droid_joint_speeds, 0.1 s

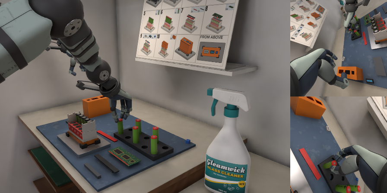R joints 124 6 51 91 39 1 -21, 569 14 79, 1 1 -100, 94 35 1, 22, tips 12 22 105, 20 57 105, 5 57 105, -8 34 55. L joints 152 39 19 94 17 -38 -69, 544 263 186, 0 0 -100, -70 71 0, 31, tips 12 -9 91, 13 -70 92, 5 -37 62, -8 -34 55. Torso joints 711. Base. Camera 192 -672 378, 55 79 -28, 81 -58 -2

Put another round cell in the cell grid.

[-0.05, -0.04, -0.02, -0.03, 0.00, 0.02, 0.01, 0.84, 0.000, 0.000, 0.000, 0.000, -0.009, 0.000, 0.000, 0.000, 0.000, 0.000, 0.000, 0.000, 0.00, 0.00, 0.00, 0.00, 0.00, 0.00, 0.00, 0.61, 0.000, 0.000, 0.000, 0.000, 0.000, 0.000, 0.000, 0.000, 0.000, 0.000, 0.000, 0.000, 0.000, 0.000, 0.000, 0.00]
